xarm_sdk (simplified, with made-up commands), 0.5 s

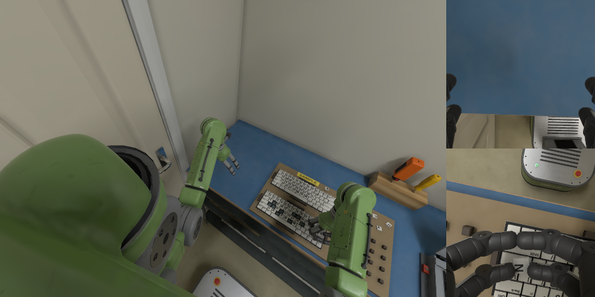R 460 -156 56, -22 -5 -97, -22 97 0, 0, tips 18 -9 128, 18 4 127, -18 14 131, -18 -14 131. L 489 332 134, 21 0 -98, 0 -100 0, 126, tips 18 74 147, 18 -74 147, -18 -74 147, -18 74 147. Base. Camera 97 46 791, 53 38 -75, 58 -81 0
right.set_servo_cartesian([459.8, -156.0, 56.4, -179.7, -13.1, -167.2])
right.set_gripper_position(0)
right.move_thumb(18.4, -9.2, 127.6)
right.move_index(18.4, 3.9, 126.6)
right.move_middle(-18.4, 13.8, 130.9)
right.move_ring(-18.4, -13.5, 131.2)
left.set_servo_cartesian([488.6, 332.1, 133.6, -180.0, -11.9, 0.0])
left.set_gripper_position(850)
left.move_thumb(18.4, 74.0, 146.6)
left.move_index(18.4, -74.0, 146.6)
left.move_middle(-18.4, -74.0, 146.6)
left.move_ring(-18.4, 74.1, 146.5)
base.move(0.0, 0.0, 0.0)

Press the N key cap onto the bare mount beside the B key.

right.set_servo_cartesian([463.9, -93.4, 48.0, -179.9, -13.1, -120.4])
right.set_gripper_position(21)
right.move_thumb(18.4, -10.7, 128.7)
right.move_index(18.4, 6.3, 127.7)
right.move_middle(-18.4, 7.8, 127.5)
right.move_ring(-18.4, -6.5, 127.8)
left.set_servo_cartesian([488.7, 332.0, 133.7, -180.0, -11.9, 0.0])
base.move(0.0, 0.1, 0.0)
